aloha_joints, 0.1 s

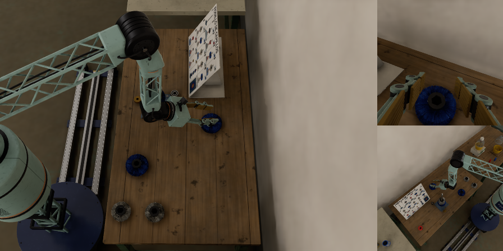R joints 64 77 109 8 -62 1, 397 -843 110, 25 -79 -55, -95 -30 0, 68. Torso joints 341. Base. Camera -522 -760 1712, 47 1 -88, 1 -100 -1
[1.114, 1.347, 1.898, 0.142, -1.088, 0.018, 0.38, 0.341, 0.000, 0.000, 0.000]

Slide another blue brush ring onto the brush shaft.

[1.114, 1.354, 1.892, 0.143, -1.087, 0.018, 0.39, 0.341, 0.000, 0.000, 0.000]
